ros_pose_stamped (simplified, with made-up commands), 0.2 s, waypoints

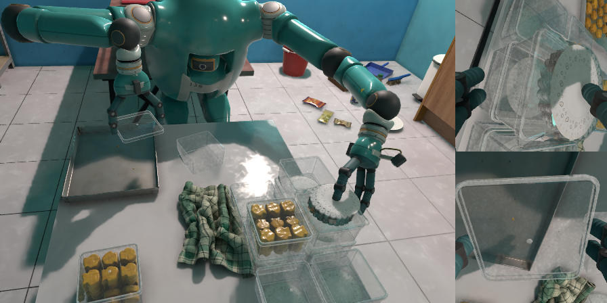R 435 -288 130, 10 2 -99, -24 97 0, 108, tips 0 -64 145, 12 60 147, -12 60 147. L 829 122 119, 51 -52 -68, 9 -75 65, 95, tips 0 59 145, 12 -53 147, -12 -53 147. Camera 1214 -335 642, -73 30 -62, 32 94 7
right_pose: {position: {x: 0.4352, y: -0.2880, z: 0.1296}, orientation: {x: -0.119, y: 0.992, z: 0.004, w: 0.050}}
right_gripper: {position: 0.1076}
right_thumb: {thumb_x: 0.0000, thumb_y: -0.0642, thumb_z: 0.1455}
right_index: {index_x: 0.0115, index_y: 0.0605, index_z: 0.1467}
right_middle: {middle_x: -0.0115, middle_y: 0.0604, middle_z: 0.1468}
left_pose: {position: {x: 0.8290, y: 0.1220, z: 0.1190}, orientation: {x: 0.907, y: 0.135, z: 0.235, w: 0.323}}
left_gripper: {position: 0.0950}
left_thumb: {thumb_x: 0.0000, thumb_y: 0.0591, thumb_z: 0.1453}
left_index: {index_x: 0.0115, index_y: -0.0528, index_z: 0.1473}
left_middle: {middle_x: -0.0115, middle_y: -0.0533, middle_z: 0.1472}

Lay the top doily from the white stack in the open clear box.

right_pose: {position: {x: 0.4353, y: -0.2876, z: 0.1293}, orientation: {x: -0.119, y: 0.992, z: 0.004, w: 0.050}}
right_gripper: {position: 0.0927}
right_thumb: {thumb_x: 0.0000, thumb_y: -0.0444, thumb_z: 0.1475}
right_index: {index_x: 0.0115, index_y: 0.0458, index_z: 0.1482}
right_middle: {middle_x: -0.0115, middle_y: 0.0457, middle_z: 0.1483}
left_pose: {position: {x: 0.8289, y: 0.1393, z: 0.1149}, orientation: {x: 0.909, y: 0.135, z: 0.233, w: 0.319}}
left_gripper: {position: 0.0815}
left_thumb: {thumb_x: 0.0000, thumb_y: 0.0561, thumb_z: 0.1453}
left_index: {index_x: 0.0115, index_y: -0.0552, index_z: 0.1462}
left_middle: {middle_x: -0.0115, middle_y: -0.0559, middle_z: 0.1462}
